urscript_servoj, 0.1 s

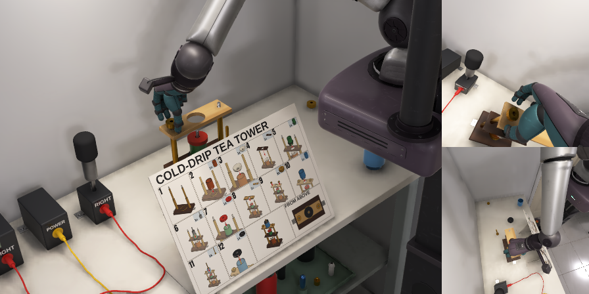R joints -2 63 40 104 67 -54 -52, 523 219 270, 0 -1 -100, 97 -22 0, 51, tips 15 14 124, 24 80 125, 6 80 126, -10 41 63, -22 39 57. Torso joints 936. Base. Camera -546 1045 1170, 60 -55 -59, -70 -71 -5
servoj([-0.0382, 1.1028, 0.6909, 1.8140, 1.1728, -0.9391, -0.8990])
rq_move(119)
set_thumb([0.015, 0.014, 0.124])
set_index([0.024, 0.080, 0.125])
set_middle([0.006, 0.080, 0.126])
set_ring([-0.010, 0.041, 0.063])
set_little([-0.022, 0.039, 0.057])
set_torso([0.936])
set_base([0.000, 0.000, 0.0000])

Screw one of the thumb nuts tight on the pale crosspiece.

servoj([-0.0431, 1.1203, 0.6872, 1.7497, 1.1842, -0.9075, -0.9654])
rq_move(120)
set_ring([-0.010, 0.041, 0.064])
set_little([-0.021, 0.039, 0.058])
set_base([0.000, 0.000, -0.0001])
